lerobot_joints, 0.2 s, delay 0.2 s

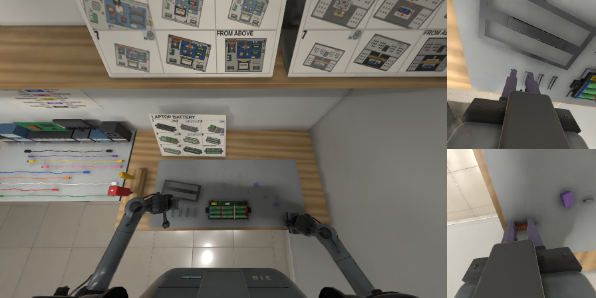R joints -40 35 -4 104 -38 -50 -32, 143 -352 25, 0 0 -100, 100 1 0, 26. L joints -24 25 -5 108 -65 -67 79, 227 272 74, 0 0 -100, 1 -100 0, 22. Torso joints 639. Base. Head 0 69. Camera 216 0 947, 36 0 -93, 0 -100 0
{"right_j1.pos": -40.4, "right_j2.pos": 35.1, "right_j3.pos": -3.7, "right_j4.pos": 104.1, "right_j5.pos": -38.2, "right_j6.pos": -50.3, "right_j7.pos": -32.3, "right_grip.pos": 28, "left_j1.pos": -24.4, "left_j2.pos": 25.2, "left_j3.pos": -4.6, "left_j4.pos": 108.1, "left_j5.pos": -64.8, "left_j6.pos": -67.1, "left_j7.pos": 78.8, "left_grip.pos": 23, "t1.pos": 639.4, "forward.pos": 0.0, "left.pos": 0.0, "turn_left.pos": 0.0, "pan.pos": 0.1, "tilt.pos": 68.8}

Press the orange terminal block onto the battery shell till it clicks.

{"right_j1.pos": -40.0, "right_j2.pos": 25.4, "right_j3.pos": 1.5, "right_j4.pos": 111.8, "right_j5.pos": -46.0, "right_j6.pos": -61.4, "right_j7.pos": -15.5, "right_grip.pos": 0, "left_j1.pos": -24.4, "left_j2.pos": 25.3, "left_j3.pos": -4.5, "left_j4.pos": 108.1, "left_j5.pos": -64.9, "left_j6.pos": -67.0, "left_j7.pos": 78.8, "left_grip.pos": 23, "t1.pos": 639.8, "forward.pos": 0.0, "left.pos": -0.1, "turn_left.pos": 0.0, "pan.pos": 0.0, "tilt.pos": 68.8}
